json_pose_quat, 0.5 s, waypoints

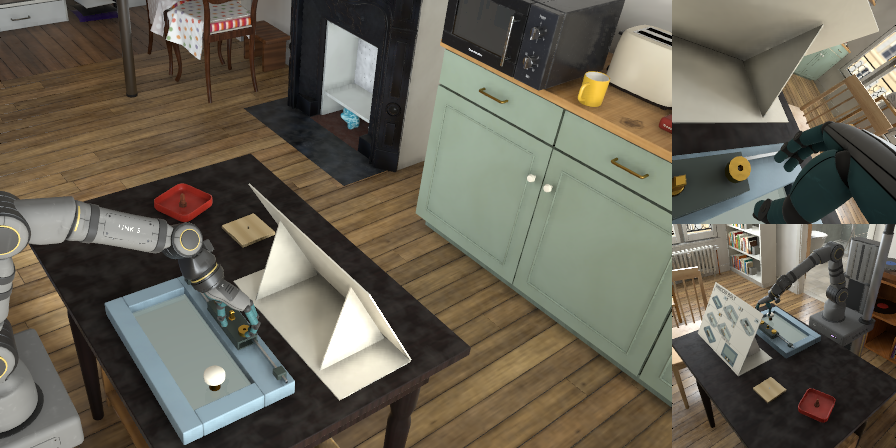R 490 -135 847, 0 0 -100, 57 -82 0, 41, tips 12 13 104, 20 67 106, 5 67 105. Base. Camera 5 -1025 1851, 50 63 -59, 81 -58 8
{"arm": {"position": [0.490, -0.135, 0.847], "rotation": [0.000, -0.954, -0.299, 0.000], "gripper": 0.041, "thumb": [0.012, 0.013, 0.104], "index": [0.020, 0.067, 0.106], "middle": [0.005, 0.067, 0.105]}, "base": [0.000, 0.000, 0.000]}

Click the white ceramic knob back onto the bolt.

{"arm": {"position": [0.438, -0.165, 0.837], "rotation": [0.002, -0.805, -0.593, 0.000], "gripper": 0.054, "thumb": [0.013, 0.006, 0.104], "index": [0.020, 0.072, 0.106], "middle": [0.005, 0.073, 0.105]}}
